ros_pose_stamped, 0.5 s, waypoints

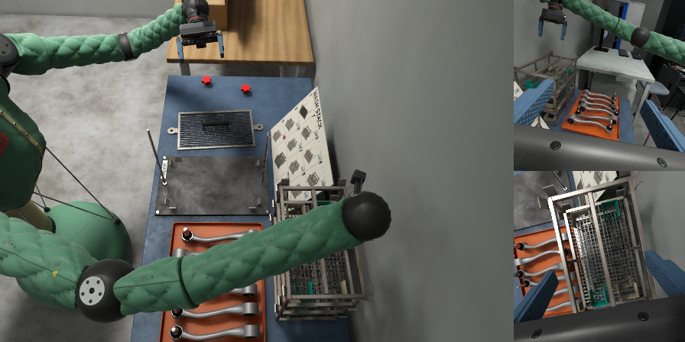R 1032 -361 451, 2 37 -93, 100 -5 0, 110. L 728 185 475, 9 -99 -7, -99 -8 -9, 110. Base. Camera 784 -694 1221, 9 53 -85, 100 -8 5
right_pose: {position: {x: 1.0323, y: -0.3614, z: 0.4512}, orientation: {x: -0.711, y: -0.677, z: -0.138, w: 0.132}}
right_gripper: {position: 0.1100}
left_pose: {position: {x: 0.7276, y: 0.1855, z: 0.4752}, orientation: {x: 0.517, y: -0.517, z: 0.522, w: 0.438}}
left_gripper: {position: 0.1100}
base: {forward: 0.0000, left: 0.0000, turn_left: 0.000}

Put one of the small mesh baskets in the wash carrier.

right_pose: {position: {x: 1.0314, y: -0.3555, z: 0.3835}, orientation: {x: -0.712, y: -0.675, z: -0.139, w: 0.136}}
right_gripper: {position: 0.0673}
left_pose: {position: {x: 0.7277, y: 0.1848, z: 0.4754}, orientation: {x: 0.517, y: -0.518, z: 0.522, w: 0.438}}
base: {forward: -0.0001, left: -0.0006, turn_left: 0.000}
